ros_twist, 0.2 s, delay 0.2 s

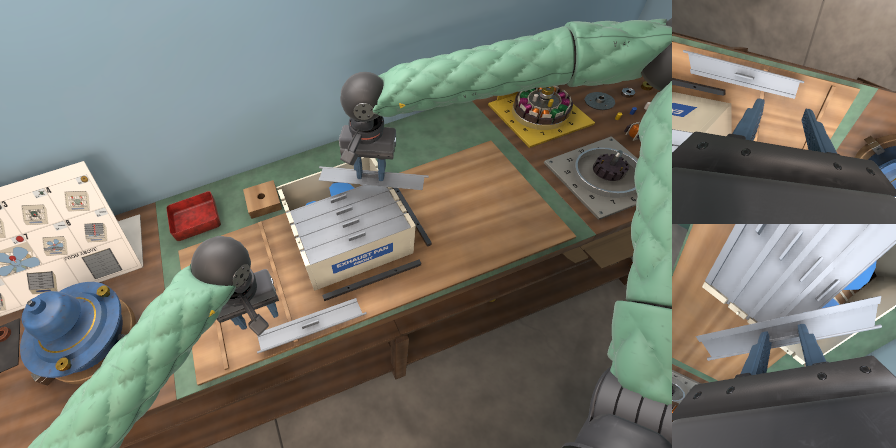R 696 -406 196, -1 -1 -100, 89 46 -1, 39. L 673 -14 151, 0 0 -100, 49 87 0, 54. Base. Camera 289 65 879, 45 -38 -81, -75 -65 -11

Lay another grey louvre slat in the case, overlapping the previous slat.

right_twist: {linear: {x: 0.135, y: 0.072, z: -0.025}, angular: {x: -0.03, y: 0.00, z: 0.92}}
right_gripper: {position: 0.030}
left_twist: {linear: {x: 0.002, y: 0.002, z: -0.001}, angular: {x: 0.00, y: 0.00, z: 0.00}}
left_gripper: {position: 0.054}
cmd_vel: {linear: {x: 0.000, y: 0.000}, angular: {z: 0.00}}
